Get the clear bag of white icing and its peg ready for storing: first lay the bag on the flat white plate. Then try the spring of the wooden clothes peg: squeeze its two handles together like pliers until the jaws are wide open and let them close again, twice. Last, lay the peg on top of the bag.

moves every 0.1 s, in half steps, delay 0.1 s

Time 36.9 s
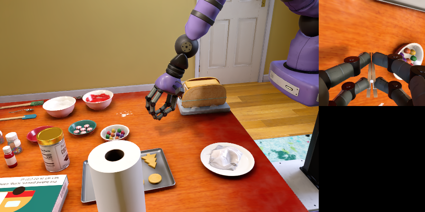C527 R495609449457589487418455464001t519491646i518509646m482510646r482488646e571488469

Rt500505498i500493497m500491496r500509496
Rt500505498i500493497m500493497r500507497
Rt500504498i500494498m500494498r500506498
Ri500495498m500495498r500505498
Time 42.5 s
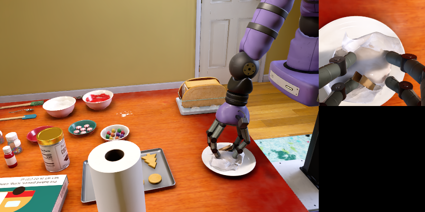C527 R546618406484598486402483493044t519469647i518530648m482530647r482470648e596487434

R501484501t499491499i500504500r500496500
R501474501t500499501i500501500
R503466503t500504501r500501500
R506462503499500501500t500505501
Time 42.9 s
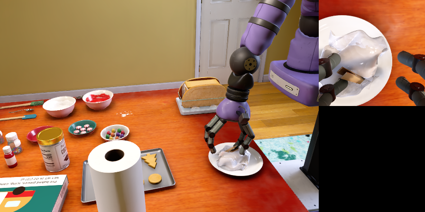C527 R546614406484598486402483493069t518455646i518540647m482540647r482459647e599485435

R507460507496500504500t500504500
R511456512494500508500
R518450516488500514500
R525446521482500519500
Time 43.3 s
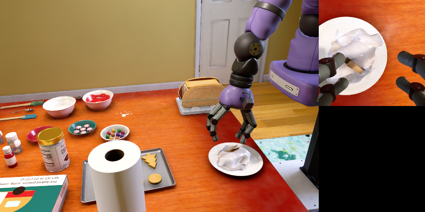C527 R548604408481597483402480494064t518460646i518540647m482540646r482460647e604477440

R522450524482500519500
R519460518487500515500
R514472512490500509500
R509482510493500507500
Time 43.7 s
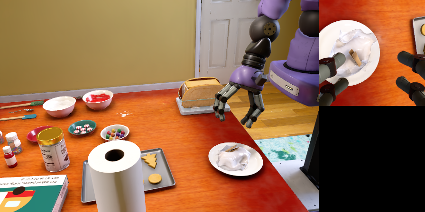C527 R552593412468591472406466497063t518460646i518540647m482540646r482460647e604466458

hold
R503500500499500501500
hold
hold
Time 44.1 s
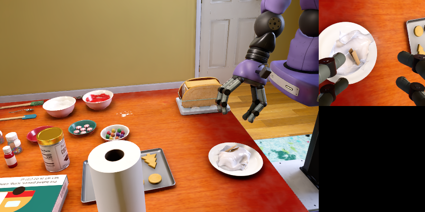C527 R554590413465588469407463498063t518460646i518540647m482540646r482460647e603464465

hold
hold
hold
hold
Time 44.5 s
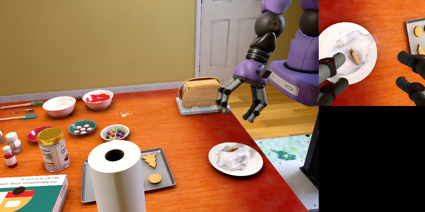C527 R554590413465588469407463498063t518460646i518540647m482540646r482460647e603464465

hold
hold
hold
R497508500500494497500t500505500i500495500m500495500r500505500
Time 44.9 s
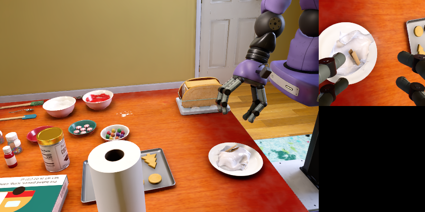C527 R554590413465588469407463498063t518460646i518540647m482540646r482460647e603464465

R497514500502488493500t500511500i500489500m500489500r500511500
R497520500503482489500t500512500i500488500m500488500r500512500
R496526498503476486500t500512500i500488500m500488500r500512500
R494530500502474485500t500512500i500487500m500488500r500513500
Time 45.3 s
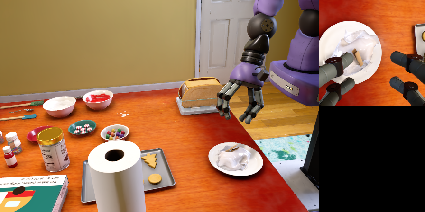C527 R553593412474591467406469488042t518472647i518530647m482530647r482470647e599466466

R494528497502474485500t500502500i500495499m500496499r500504499
R496526496505476485500t500507498i500489497m500489497r500511497
R496528498505476485500t500503500i500497500m500496500r500504500
R496528498502474485500t500504499i500495499m500496499r500505499
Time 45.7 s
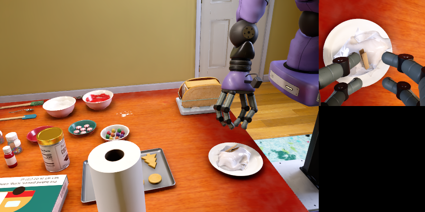C527 R553599412492594466407481468021t518481646i518518645m482519645r482481645e590471466

R494528500502474485500t500507498i500489497m500491498r500510497
R494528497504474483500t500501500i500499500m500499500r500501500e471532483
R496528496505474485500t500503500i500495499m500495499r500505499
R497528497502478487500t500496502i500507502m500505502r500494502
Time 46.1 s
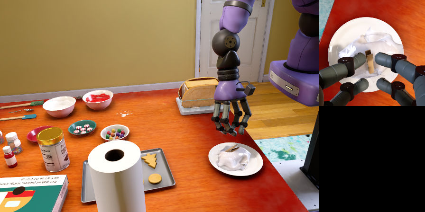C527 R552605411511594469414493450011t518485645i518513645m482514645r482487645e582478464

R497526500502482490500r500495502
R497530500502488493500m500505502
R499534499
R500534500
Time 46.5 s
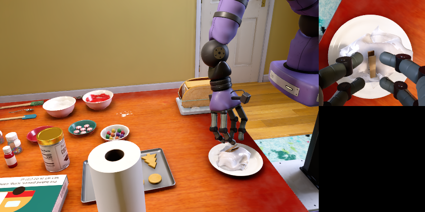C527 R552611411521594472420500440020t518482647i518518646m482518646r482482646e576485461

R500528500500500500500
R500522500
R500518500
R500512500
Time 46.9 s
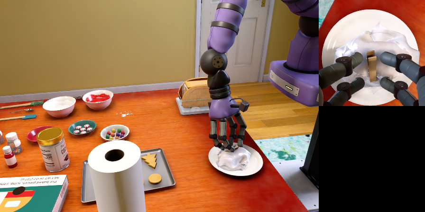C527 R552617411521594472420500440020t518482647i518518646m482518647r482482647e573490460

hold
hold
hold
hold
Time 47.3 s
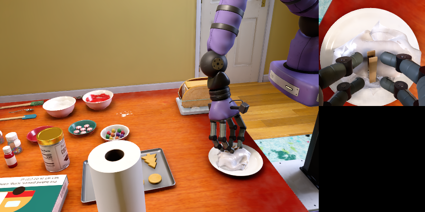C527 R552618411521594472420500440020t518482647i518518646m482518647r482482647e572491460

hold
hold
hold
hold
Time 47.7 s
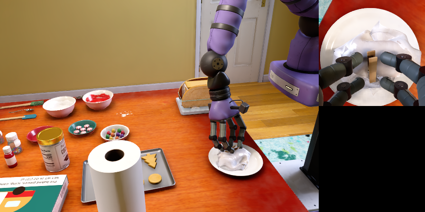C527 R552618411521594472420500440020t518482647i518518646m482518647r482482647e572491460

hold
hold
hold
hold
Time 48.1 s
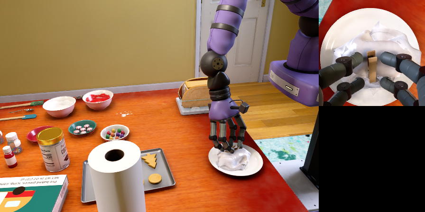C527 R552618411521594472420500440020t518482647i518518646m482518647r482482647e572491460

hold
hold
hold
hold
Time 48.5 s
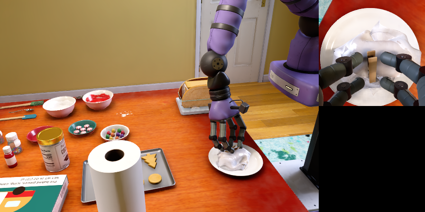C527 R552618411521594472420500440020t518482647i518518646m482518647r482482647e572491460

hold
hold
hold
hold
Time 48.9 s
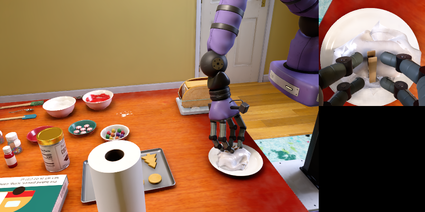C527 R552618411521594472420500440020t518482647i518518646m482518647r482482647e572491460

hold
hold
hold
hold
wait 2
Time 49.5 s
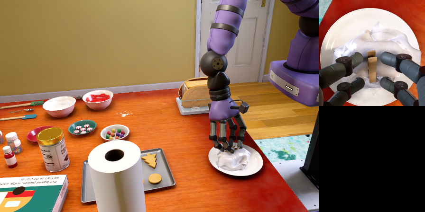C527 R552618411521594472420500440020t518482647i518518646m482518647r482482647e572491460

hold
hold
hold
hold
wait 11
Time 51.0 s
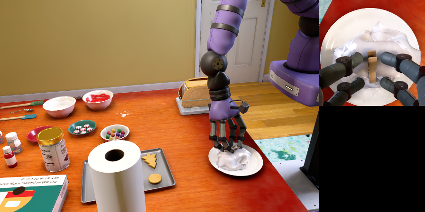C527 R552618411521594472420500440020t518482647i518518646m482518647r482482647e572491460

hold
hold
hold
hold
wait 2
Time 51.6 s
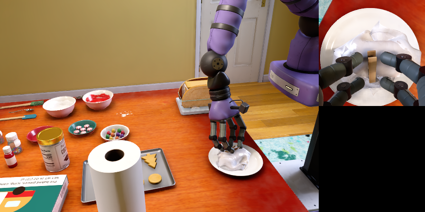C527 R552618411521594472420500440020t518482647i518518646m482518647r482482647e572491460

hold
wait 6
Rt500505500i500497500m500496500r500504500
Ri500496500m500495500r500505500
Rt500505500m500495500r500505500
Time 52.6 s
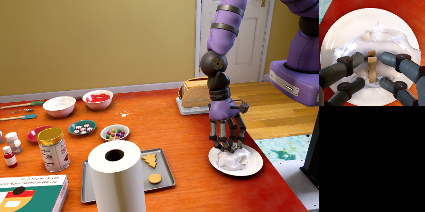C527 R552618411521594472420500440016t518484647i518517646m482517647r482484647e572491460

Rt500505500i500496500m500495500r500505500
Rt500505500i500496500m500495500r500505500
Rt500505500i500496500m500495500r500505500
Rt500500499i500501500m500495500r500505500
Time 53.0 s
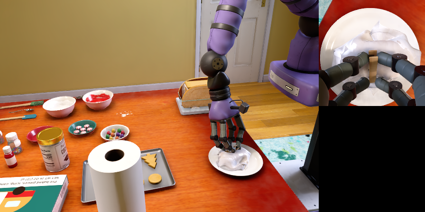C527 R552618411521594472420500440007t518490647i518513647m482511647r482490647e572491460

Rt500499500m500495500r500505500
Rm500495500r500505500
Rm500494500r500506500
Rm500493499r500507499
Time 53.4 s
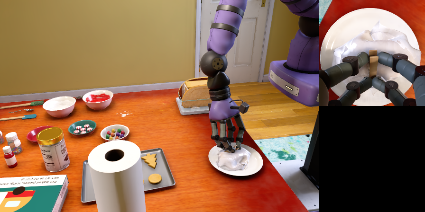C527 R552618411521594472420500440009t518489647i518514646m482507648r482493648e572491460

Rt500504499i500496499m500494497r500507497
Rt500508497i500490497m500488494r500512494
Rt500506498i500493498m500491495r500509495
hold
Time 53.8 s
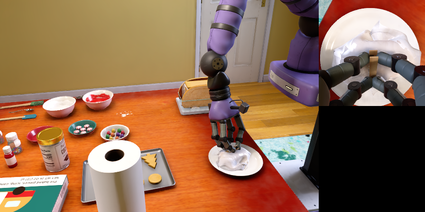C527 R552618411521594472420500440005t518491647i518513646m482506648r482495648e572491460

hold
R501498499m500491496r500509496
R503492497t500505498i500493498
R504486496
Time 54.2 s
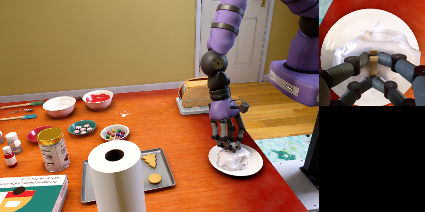C527 R552617411521594472420500440006t518491647i518513646m482506647r482494647e573490460

R503484494m500490496
R503488494r500510496
R503494497
Ri500493497
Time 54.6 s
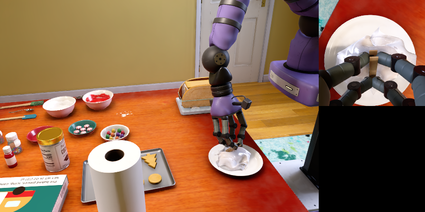C527 R553614410521594472420500440005t518491647i518513647m482506648r482494648e575488460

R500502500r500510495
Rt500506497i500492497
R500502500501498501500
R500500500504494504500
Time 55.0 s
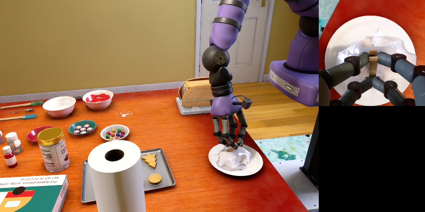C527 R553614410521594472420500440005t518491647i518513646m482506648r482495647e575488460

R500496497508488509500
R502494496512482513500
R502494496515478516500
R500492494515476519500
